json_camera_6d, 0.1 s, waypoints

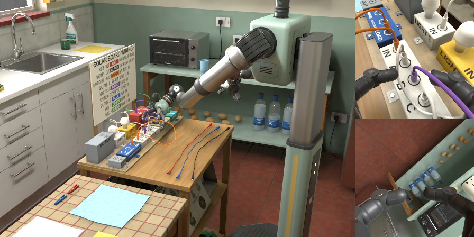R 312 -131 2491, 8 47 88, -59 -69 43, 20, tips 0 -20 129, 23 103 129, 0 18 130, -23 99 132. L -160 18 2204, -65 69 -33, -62 -23 75, 37, tips 0 27 129, 23 -102 130, 0 -28 131, -23 -103 129. Base. Camera 947, 1 -93 -37
{"right": {"position": [0.312, -0.131, 2.491], "rotation": [-0.803, 0.553, -0.223, -0.590, -0.685, 0.426], "gripper": 0.020, "thumb": [0.000, -0.020, 0.129], "index": [0.023, 0.103, 0.129], "middle": [0.000, 0.018, 0.130], "ring": [-0.023, 0.099, 0.132]}, "left": {"position": [-0.160, 0.018, 2.204], "rotation": [-0.438, -0.689, -0.578, -0.622, -0.233, 0.748], "gripper": 0.037, "thumb": [0.000, 0.027, 0.129], "index": [0.023, -0.102, 0.130], "middle": [0.000, -0.028, 0.131], "ring": [-0.023, -0.103, 0.129]}, "base": [0.000, 0.000, 0.000]}

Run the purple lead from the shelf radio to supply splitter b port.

{"right": {"position": [0.313, -0.131, 2.491], "rotation": [-0.803, 0.553, -0.223, -0.590, -0.686, 0.425], "gripper": 0.020, "thumb": [0.000, -0.019, 0.129], "index": [0.023, 0.103, 0.130], "middle": [0.000, 0.018, 0.131], "ring": [-0.023, 0.103, 0.128]}, "left": {"position": [-0.156, -0.002, 2.208], "rotation": [-0.492, -0.678, -0.546, -0.617, -0.170, 0.768], "gripper": 0.043, "thumb": [0.000, 0.031, 0.130], "index": [0.023, -0.102, 0.129], "middle": [0.000, -0.029, 0.131], "ring": [-0.023, -0.103, 0.129]}, "base": [0.000, -0.001, -0.001]}
